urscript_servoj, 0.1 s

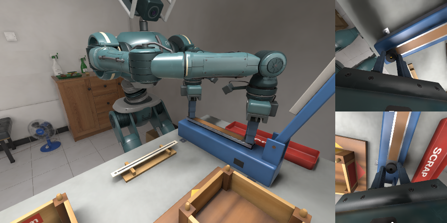R joints 89 2 -88 49 -92 91 -156, 579 -13 891, 0 0 -100, -40 92 0, 31. L joints 81 14 -82 110 -96 99 144, 348 -10 890, 0 1 -100, 75 -66 -1, 29. Torso joints 327. Base. Camera 714 -455 1149, -69 60 -40, 66 75 -2
servoj([1.5537, 0.0340, -1.5439, 0.8596, -1.6020, 1.5814, -2.7296]) # right
rq_move(183) # right
servoj([1.4216, 0.2460, -1.4397, 1.9165, -1.6775, 1.7195, 2.5077]) # left
rq_move(187) # left
set_torso([0.327])
set_base([0.000, 0.000, 0.0000])

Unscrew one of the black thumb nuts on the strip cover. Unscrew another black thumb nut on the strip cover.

servoj([1.5534, 0.0308, -1.5433, 0.8558, -1.6040, 1.5863, -2.2297]) # right
rq_move(165) # right
servoj([1.4369, 0.2492, -1.4545, 1.9182, -1.6679, 1.7025, 2.0092]) # left
rq_move(164) # left
